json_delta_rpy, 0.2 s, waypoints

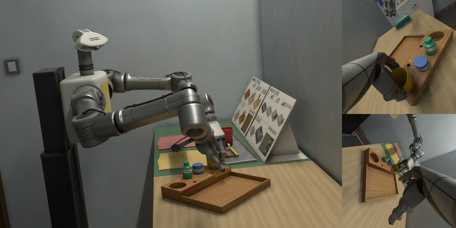R 531 -619 965, 45 18 -87, -9 98 15, 104, tips 9 -10 133, 25 112 135, 6 113 135, -11 113 131. L 562 -273 864, 0 1 -100, -31 95 0, 61, tips 12 -12 134, 26 -90 135, 7 -89 135, -11 -47 60. Base. Camera 396 -1998 1416, 0 98 -20, 100 -2 -10

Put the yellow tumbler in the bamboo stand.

{"right": {"position": {"x": 0.0, "y": -0.1, "z": 0.0}, "thumb": {"thumb_x": 0.0, "thumb_y": 0.1, "thumb_z": 0.0}, "index": {"index_x": 0.1, "index_y": -0.1, "index_z": 0.0}, "middle": {"middle_x": 0.1, "middle_y": -0.1, "middle_z": 0.0}, "ring": {"ring_x": 0.0, "ring_y": -0.1, "ring_z": 0.0}}, "left": {"position": {"x": 0.3, "y": 0.3, "z": 0.6}, "rotation": {"roll": -0.6, "pitch": 0.5, "yaw": 0.4}, "grip": 0.76, "thumb": {"thumb_x": -1.2, "thumb_y": 10.0, "thumb_z": 0.2}, "index": {"index_x": 0.0, "index_y": -10.1, "index_z": 0.0}, "middle": {"middle_x": 0.0, "middle_y": -10.1, "middle_z": 0.0}, "ring": {"ring_x": 0.0, "ring_y": 1.0, "ring_z": 6.0}}}
